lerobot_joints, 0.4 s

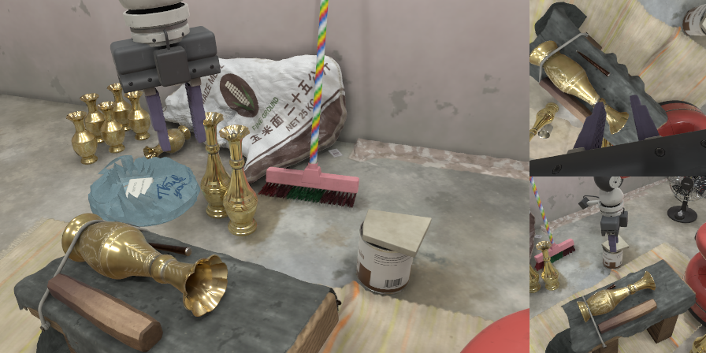R joints -57 40 18 80 -11 67 34, 263 531 440, -4 -8 -100, 68 -74 3, 34. Torso joints 88. Camera -176 244 711, 77 32 -55, 35 -94 -4
{"j1.pos": -57.4, "j2.pos": 39.9, "j3.pos": 18.1, "j4.pos": 79.8, "j5.pos": -11.5, "j6.pos": 67.1, "j7.pos": 34.5, "grip.pos": 31, "t1.pos": 88.0}

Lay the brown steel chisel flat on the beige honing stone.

{"j1.pos": -58.7, "j2.pos": 47.0, "j3.pos": 21.0, "j4.pos": 71.9, "j5.pos": -15.7, "j6.pos": 70.6, "j7.pos": 20.7, "grip.pos": 31, "t1.pos": 88.0}
